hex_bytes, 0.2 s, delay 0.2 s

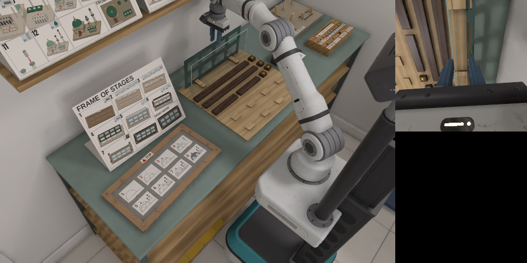R 101 912 1277, 0 100 0, -75 0 66, 26. Base. Camera 1129, 2 78 62, 100 -2 0

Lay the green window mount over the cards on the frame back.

7DB828808800800800C27800800800
